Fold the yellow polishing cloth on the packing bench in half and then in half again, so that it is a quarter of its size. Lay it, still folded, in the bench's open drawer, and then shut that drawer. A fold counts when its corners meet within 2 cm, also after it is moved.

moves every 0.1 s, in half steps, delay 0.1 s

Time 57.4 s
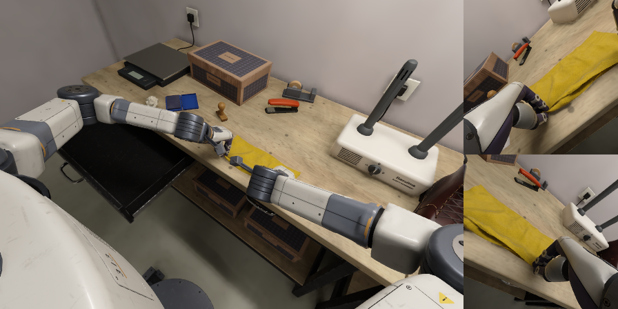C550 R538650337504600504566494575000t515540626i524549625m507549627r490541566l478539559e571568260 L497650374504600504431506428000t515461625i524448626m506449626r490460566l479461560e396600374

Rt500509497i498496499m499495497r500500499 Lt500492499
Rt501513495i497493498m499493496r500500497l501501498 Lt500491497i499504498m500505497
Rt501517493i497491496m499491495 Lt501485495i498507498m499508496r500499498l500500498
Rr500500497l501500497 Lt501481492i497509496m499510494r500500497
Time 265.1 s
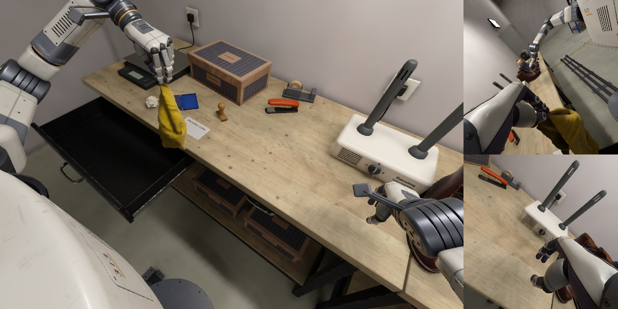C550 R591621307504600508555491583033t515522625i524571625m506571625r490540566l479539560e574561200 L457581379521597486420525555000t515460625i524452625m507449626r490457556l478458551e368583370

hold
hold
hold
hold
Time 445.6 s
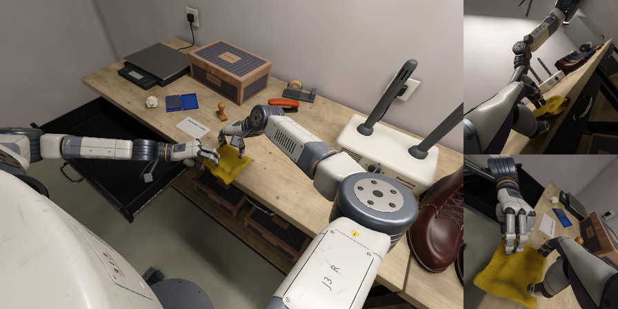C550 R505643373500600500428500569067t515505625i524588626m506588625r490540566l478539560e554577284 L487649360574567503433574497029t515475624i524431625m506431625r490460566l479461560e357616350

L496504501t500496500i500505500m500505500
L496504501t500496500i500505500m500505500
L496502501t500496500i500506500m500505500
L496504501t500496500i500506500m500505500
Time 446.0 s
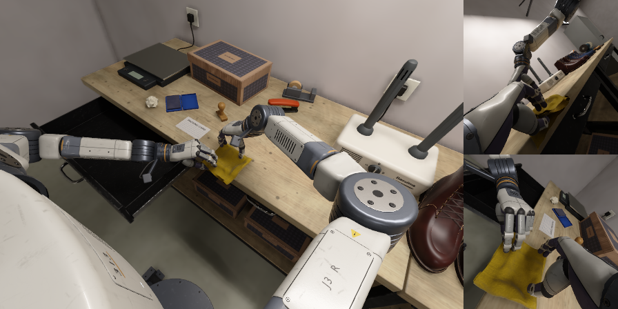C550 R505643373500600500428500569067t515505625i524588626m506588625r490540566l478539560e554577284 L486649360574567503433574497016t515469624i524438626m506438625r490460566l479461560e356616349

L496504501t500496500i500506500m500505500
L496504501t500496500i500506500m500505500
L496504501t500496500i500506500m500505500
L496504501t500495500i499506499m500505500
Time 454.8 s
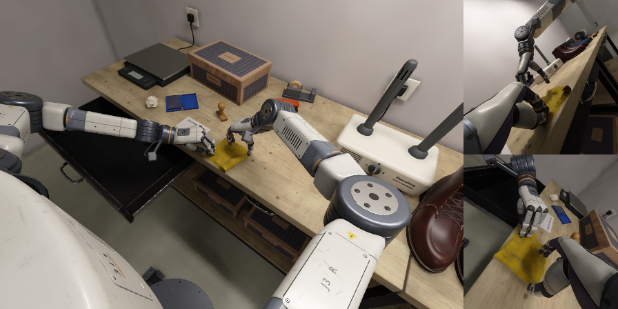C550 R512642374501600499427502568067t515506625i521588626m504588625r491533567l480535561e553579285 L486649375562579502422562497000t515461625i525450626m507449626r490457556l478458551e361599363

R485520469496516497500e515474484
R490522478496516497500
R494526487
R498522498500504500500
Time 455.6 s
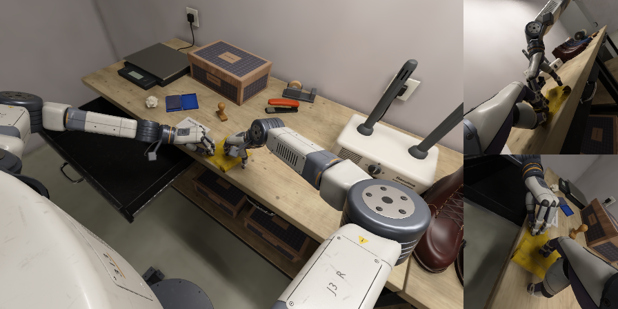C550 R509650368503600497435504576067t515506625i521588626m504588625r491533567l480535561e557577281 L486649375562579502422562497000t515461625i525450626m507449626r490457556l478458551e361599363

R502508500
R502508500
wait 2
L502498500t501488496i498506498m499507497r500500501
L504494501t501495498i499500500m499500498r500502503l501501503
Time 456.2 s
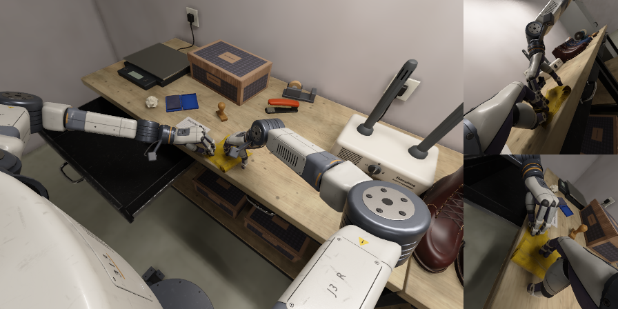C550 R509650368502600498435503576066t515506625i521587626m504587625r491533567l480535561e557577281 L486649375562579502422562497000t515461625i525450626m507449626r490457556l478458551e361599363

L506490501t500503499i501489501m499493499r500501505l501502507
L508490501t500506499i500489500m499490499r500501505l500501505
L506494501t500507500i500488500r500501503l500501502
L502496502i499497499r500500502l500500502
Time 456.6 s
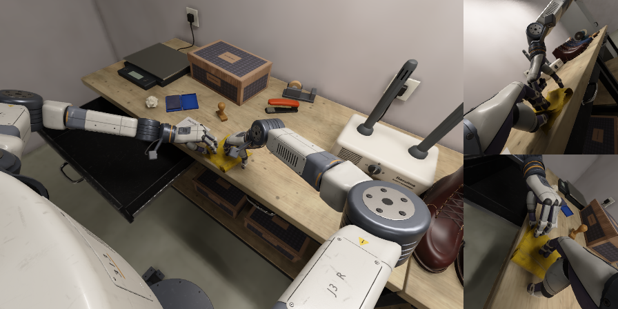C550 R509650368502600498435503576066t515506625i521587626m504587625r491533567l480535561e557577281 L487648375562579502421562497009t515465624i525441626m506441625r490459562l478460557e362598363

Lm500499500r500500502
L495500503
L489502502r500500502l500500501
L485502503
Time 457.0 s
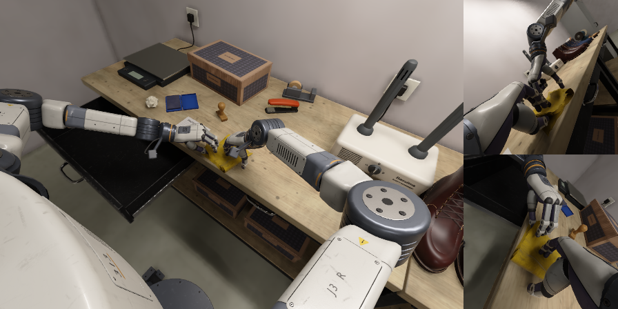C550 R509650368502600498435503576066t515506625i521587626m504587625r491533567l480535561e557577281 L486647375562579502421562497014t515468624i524439625m506439625r490459564l478460559e362597364

L483500505
L481500507t500499500r500501501l501501501
L479500504
L477500506
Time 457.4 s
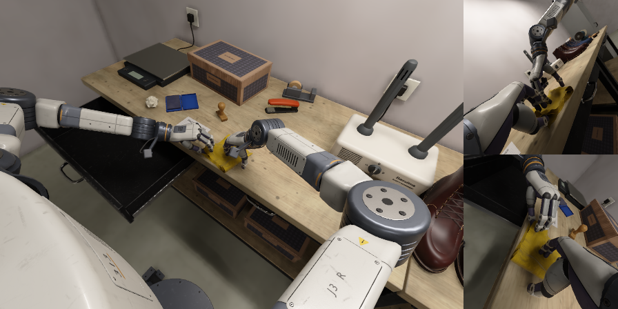C550 R509650368502600498435503576066t515506625i521587626m504587625r491533567l480535561e557577281 L482647376562579502421562497013t515467624i524439625m506439625r490459565l479461560e359596362

L472498507
L471496505
L473490503
L475486502
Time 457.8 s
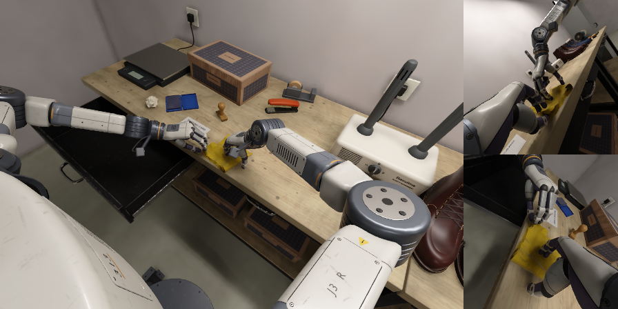C550 R509650368502600498435503576066t515506625i521587626m504587625r491533567l480535561e557577281 L476646377562579502421562497013t515467624i524439625m506439625r490460566l479461560e355593360

L476482500
L478480498
L484484499
L490490498
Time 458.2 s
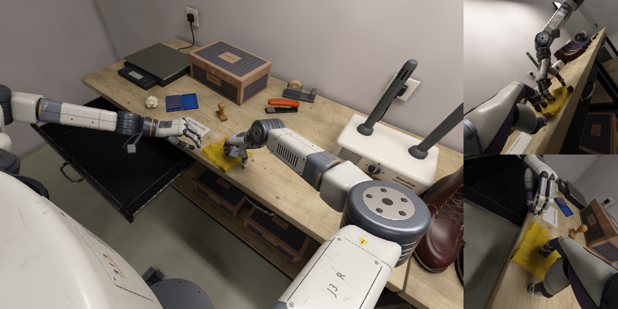C550 R509650368502600498435503576066t515506625i521587626m504587625r491533567l480535561e557577281 L471642376562579503421562497013t515467624i524439625m506439625r490460566l479461560e351588358

L496494499
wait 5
L502502502
hold
hold
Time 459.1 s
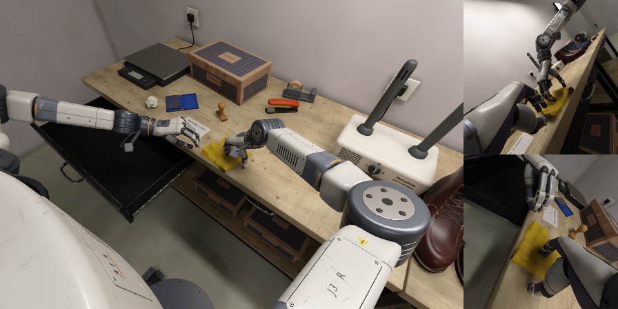C550 R509650368502600498435503576066t515506625i521587626m504587625r491533567l480535561e557577281 L471641376562579502421562497013t515467624i524439625m506439625r490460566l479461560e350587358

hold
L508500503498504498500t500495500i500504500m500505500
L517498505499508496500
L532496514501510496500t500495500i500504500m500505500
L546496525501510496500t500496500i500505500m500505500
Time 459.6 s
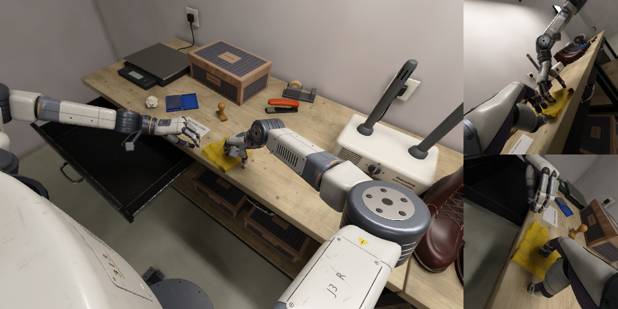C550 R509650368502600498435503576066t515506625i521587626m504587625r491533567l480535561e557577281 L472641376563578500422563498006t515463624i524442625m506443625r490460566l479461560e351587359

L556498537501508496500t500496500m500505500
L560504541501508496500t500496500i500505500m500504500
L558510537t500497499i499502499m500502499l500500499
L554518530t500492497i499504498m500504498r500500498l500499498
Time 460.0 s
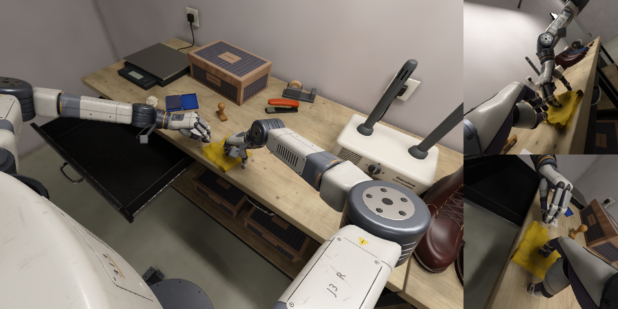C550 R509650368502600498435503576066t515506625i521587626m504587625r491533567l480535561e557577281 L483640383565576496424565504000t515459625i524447625m506448625r490460566l479461560e362590365

L541526522t501488496i499505498m500506497r500500497l501500497
L526534513t500496499i500502500m500502499r500500497l501500497
L513534506r500500497
L506530501l500499498
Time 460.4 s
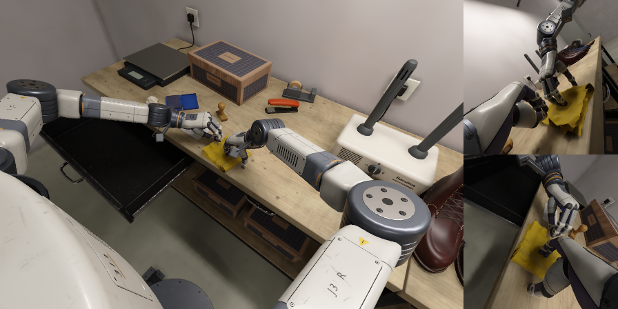C550 R509650368502600498435503576066t515506625i521587626m504587625r491533567l480535561e557577281 L492645387565576496425565505000t515457624i524448625m507449625r490460563l479461557e371595369

L498520498r499499498
L493510495
L487504492t500493498i499503499m499504499
L482502487t501489496i498505498m499505498r500499498l500499498
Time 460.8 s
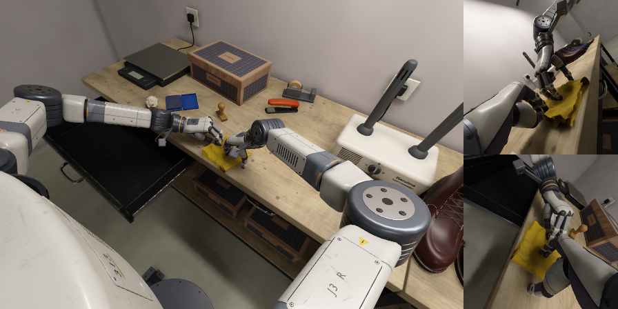C550 R509650368502600498435503576066t515506625i521587626m504587625r491533567l480535561e557577281 L492650387565576496425566505000t515457624i524448625m507449625r490459560l479460555e372598369

L479500482
L478500478m500505497r500499497l500499498
L477502480l500499498
L477502480r500499498
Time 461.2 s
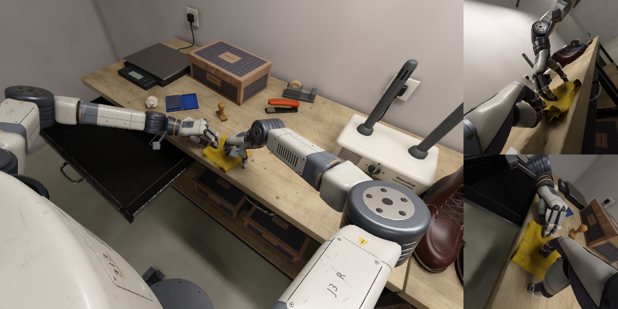C550 R509650368502600498435503576066t515506625i521587626m504587625r491533567l480535561e557577281 L488649383565576496425565505000t515456624i523448625m506450625r490458558l478459553e367597367

L477502484
L477500484r500499499l500500499
L478500488
L477502490
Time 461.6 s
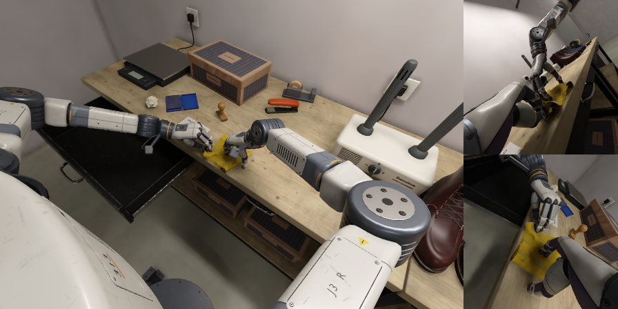C550 R509650368502600498435503576066t515506625i521587626m504587625r491533567l480535561e557577281 L483650379565576497425565505000t515456624i523448625m506450625r490457556l478458551e362596364

L479502492497494504500
L481500494499486508500
L483498495498480510500
L482494497500480512500
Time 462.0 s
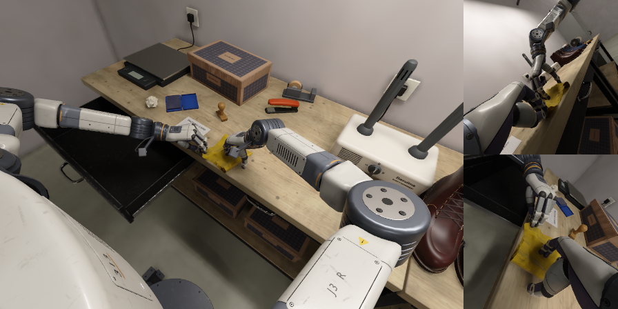C550 R509650368502600498435503576066t515506625i521587626m504587625r491533567l480535561e557577281 L478650377564577499423564500000t515456624i523448625m506450625r490457556l478458551e357595361

L482482499500482512500
L482472499500482510500
L478468496498480510500
L477472494498482510500
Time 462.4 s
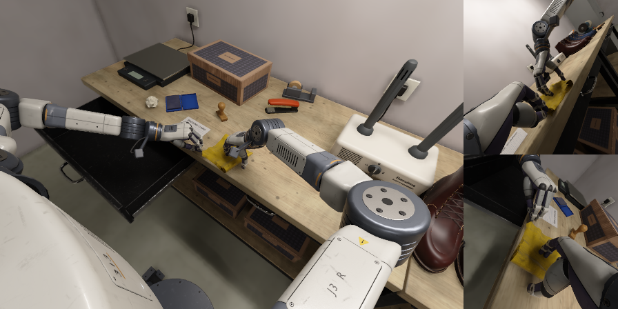C550 R509650368502600498435503576066t515506625i521587626m504587625r491533567l480535561e557577281 L474646377557582507419557489000t515456624i523448625m506450625r490457556l478458551e352593358

L484482497499488506500
hold
hold
Lt500498499i500502499m500502499
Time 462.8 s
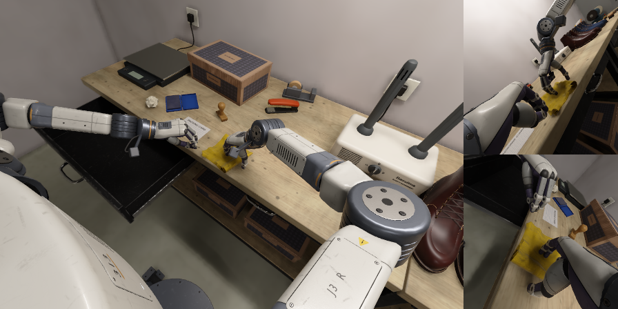C550 R509650368502600498435503576066t515506625i521587626m504587625r491533567l480535561e557577281 L470642376552585512418553481000t515456624i523448625m506450625r490457556l478458551e348591355

Lr500500501l501501501
R500504500 L502500500t500501499i500499500m500498500r500501502
R502498500 L504500501t500513501i502487502m500486502r500500503l500500503
R502486502 L505500497500498500500t500524501i502476501m500478501r500503505l501502504
R501472506500496500500 L504498491500496498500t500528501i501473500m500478500r500502507l501502506
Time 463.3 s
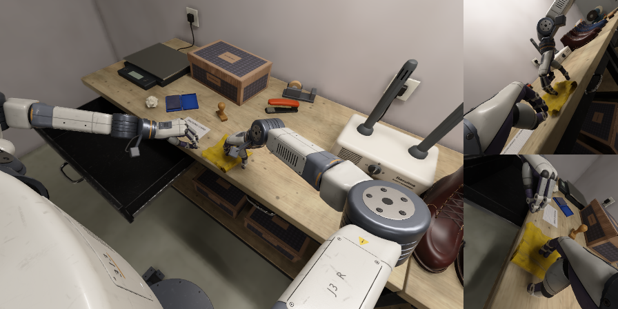C550 R509650368502600497435504576067t515506625i521588626m504587625r491533567l480535561e557577281 L471642376552585512418553481001t515460624i524444626m507445625r490458558l478459552e348591355

R503464515502494500500 L501498484503494496500i498483499m500482499r500501505l500501503
R508466526502494502500 L499500482503492494500r500499503l500500502
R510472536502494502500 L502502480503490494500r500500502l500500502
R511484543502496502500e477506524 L502504478503488494500e497524485
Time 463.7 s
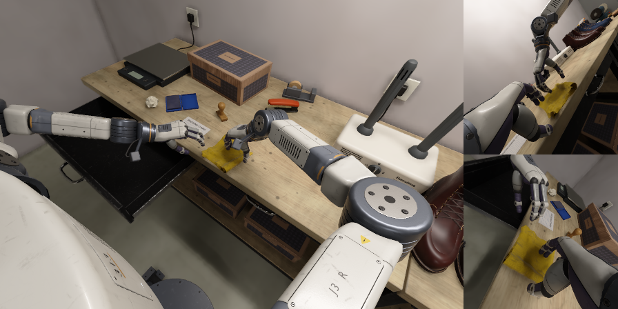C550 R510643371502600498433503574067t515506625i521588626m504588625r491533567l480535561e556576282 L471642373554583515420556479053t515487625i524419626m507420625r490459565l478461558e347596352

R511498543502496502500e475510526 L503506474503488492500e492554464
R510510534502494502500 L505504472504488491500e492572452
R508522524 L503510472503486492500
R505530515502498500500 L507508471505484493500
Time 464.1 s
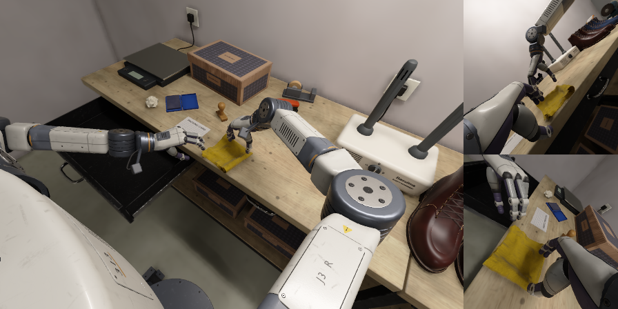C550 R512642379500600499430501572067t515506625i521588626m504588625r491533567l480535561e551579287 L472643368556580521425560473055t515488625i523419626m507418625r490460566l478461559e345607345

R503536507 L511512472506484491500
R502532502 L515512474506486491500
R500526500 L516512477506486491500
R500518500 L518512477504484491500
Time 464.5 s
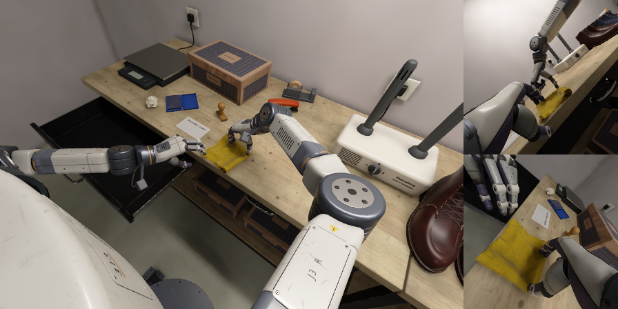C550 R512649381500600499430500571067t515506625i521588626m504588625r491533567l480535561e549584289 L474645363558576530432566467055t515488625i523418626m507418625r490460566l478461559e347622334

R500512500 L518514477503484492500
R499508496500498500500 L520516481503486492500
R496508491498496500500 L519516485505488493500
R490508486498496500500 L517514487503488492500
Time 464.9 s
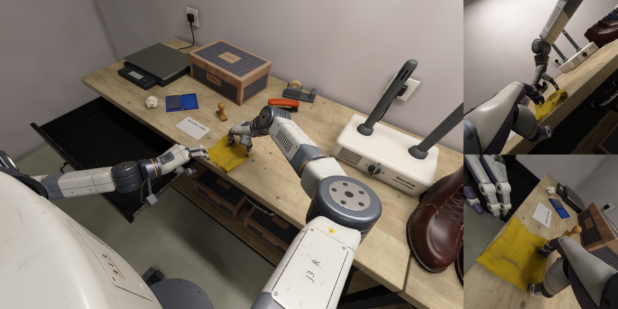C550 R512650381500600500429500571067t515506624i521588626m504587625r491533567l480535561e549585289 L478647359559571539440571462055t515488625i523418626m507418625r490460566l478461559e353636320

R485508479498496500500 L514512488503488494500
R482508474498496500500 L514512490503490494500
R484508477498496500500 L513512494503492494500
R487508479498496500500 L511510498503492496500
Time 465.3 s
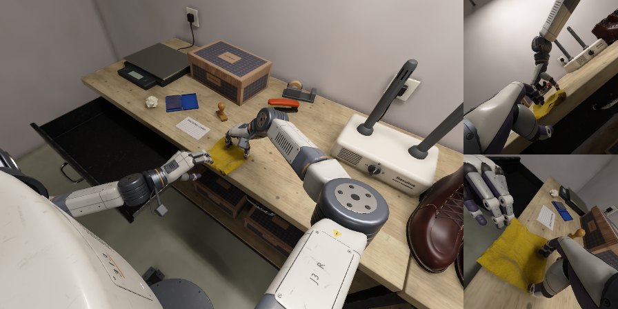C550 R510650378500600500427500569067t514506624i521588626m504588625r491533567l480535561e551585287 L481650356558567546447574460055t515488625i523418626m507418625r490460566l478461559e359645307

R491508484498496500500 L508506499501494496500
R494508491498496500500 L506506501500496498500
R497508493498496500500
L502502500
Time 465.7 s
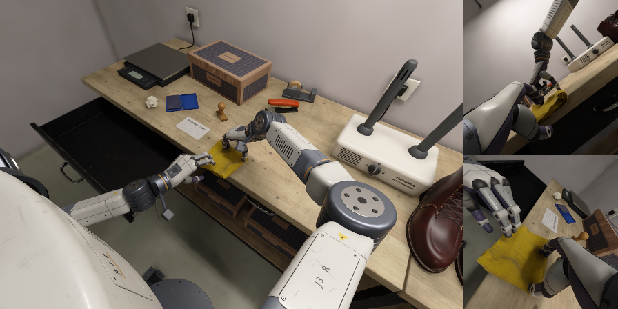C550 R508650375500600500426500567067t514506624i521588626m504588625r491533567l480535561e552584286 L483651356558565549450576458055t515488625i523418626m507418625r490460566l478461559e363648300

hold
hold
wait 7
L504502503500500498500
R499508496e500494500 L507502505
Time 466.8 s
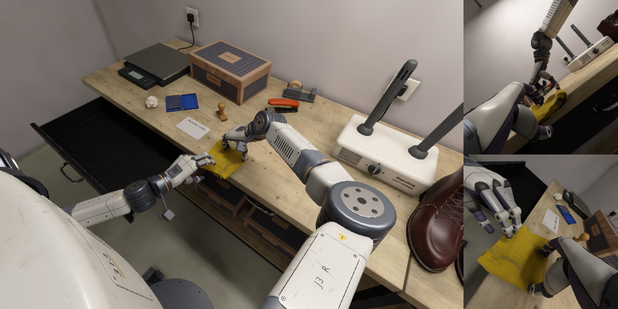C550 R507650375500600500425500566067t514505624i521588626m504588625r491533567l480535561e552585286 L483651356558565549450576458055t515488625i523418626m507418625r490460566l478461559e364648300

R497508493 L513502508500500498500
R495508493 L520502512e517508517
R497508493 L523502516
R497508493 L525500519
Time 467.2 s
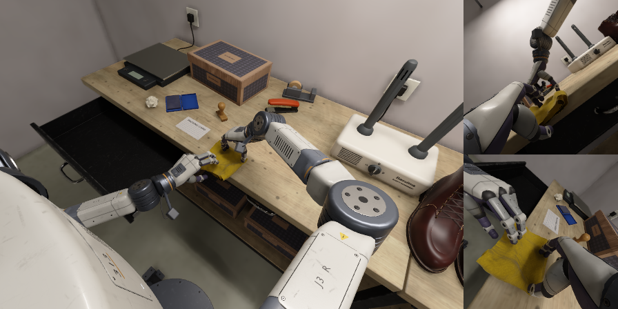C550 R507650374500600500425500566067t514505624i521588626m504588625r491533567l480535561e552584286 L486652358559564550451577459055t515488625i523418626m507418625r490460566l478461559e366650301

L523500520
L521498520
R499508496 L513494517
L508490512
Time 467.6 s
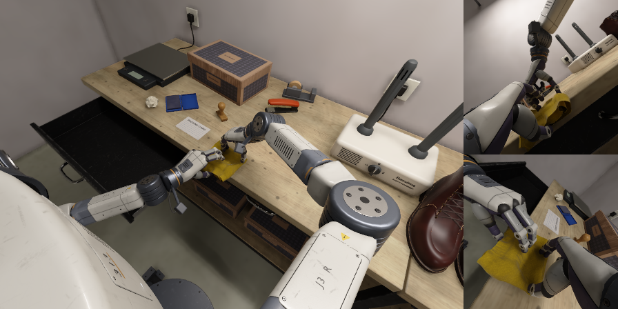C550 R507650374500600500425500566068t514505624i521588626m504588625r491533567l480535561e553583285 L491651362559564550451577458055t515488625i523418626m507418625r490460566l478461559e371651306

L505486505
L502486502
L500492500
hold
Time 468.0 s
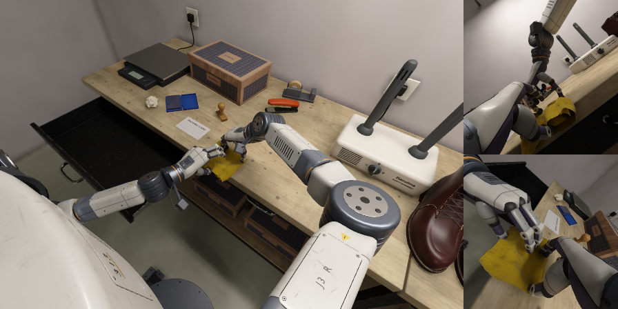C550 R507650374500600500425500566068t514505624i521588626m504588625r491533567l480535561e553583285 L492649363559564550451577458055t515488625i523418626m507418625r490460566l478461559e372651309

hold
hold
L498502498t500508500i500492500m500492500
L495504495500498500500
L492506490
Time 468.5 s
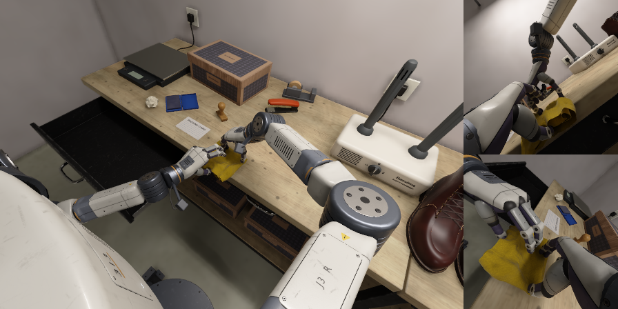C550 R507650374500600500425500566068t514505624i521588626m504588625r491533567l480535561e553583285 L491649362559564550451577458064t515493625i523414626m507414625r490460566l478461559e372651309

R500508498 L490508488
R502508500 L490510488
R504508503 L492514488
R506508503 L494516491
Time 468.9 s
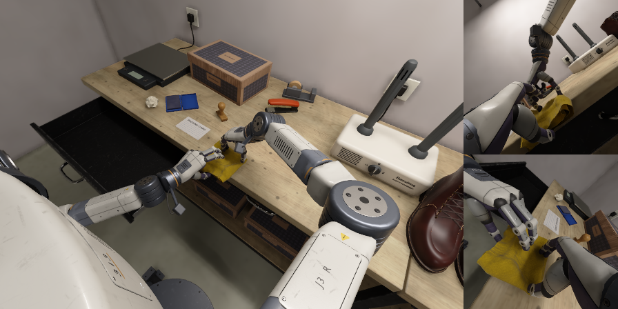C550 R507650374500600500425500566068t514505624i521588626m504588625r491533567l480535561e553583285 L489650360558564550452577458071t515496625i523411626m507411625r490460566l478461559e370651305

R505508505 L495518493
R507508505 L498512498
R505508505 L500508500
hold
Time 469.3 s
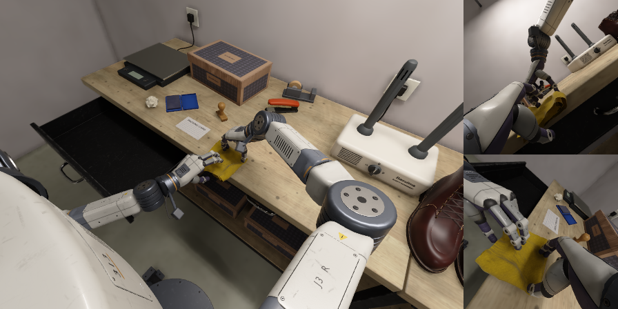C550 R507650375500600500425500566068t515505624i521588626m504588625r491533567l480535561e552584286 L488653358558564550452577458071t515496625i523411626m507411625r490460566l478461559e370651300

R504508501
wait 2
L505502507500500502500e500498520
L510504512500502502500
L515504517
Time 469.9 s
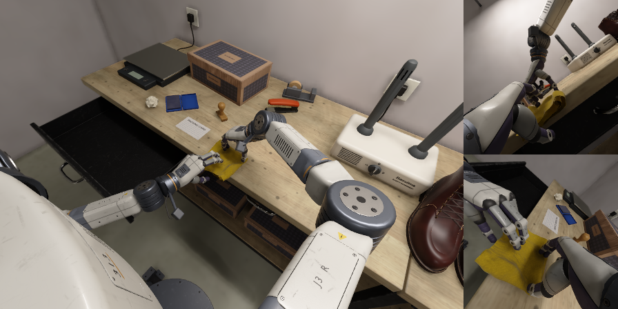C550 R507650375500600500425500566068t515505624i521588626m504588625r491533567l480535561e552584286 L488653359558564550451577458071t515496625i523411626m507411625r490460566l478461559e370651301

L519504518
L519502520
L515500519
L511498516
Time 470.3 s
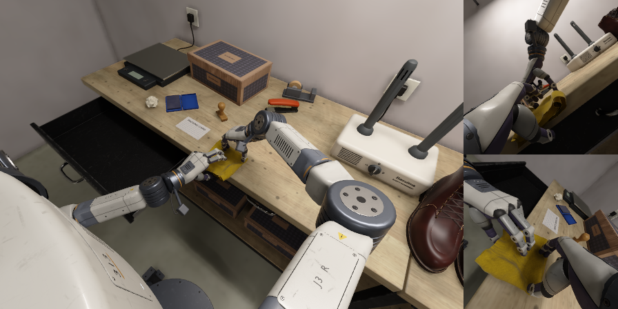C550 R507650375500600500425500566068t515505624i521588626m504588625r491533567l480535561e552584286 L492654362558564550451577458071t515496625i523411626m507411625r490460566l478461559e373652306

L508496512
L503492505
L502488502
L502486502
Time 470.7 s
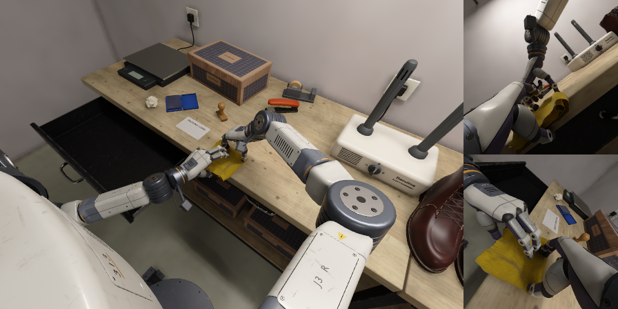C550 R507650375500600500425500566068t515505624i521588626m504588625r491533567l480535561e552584286 L493653364558564550451576458072t515497625i523411626m507411625r490460566l478461559e374652309

L502484500t499498499
L500484500
L498486500
L498486500
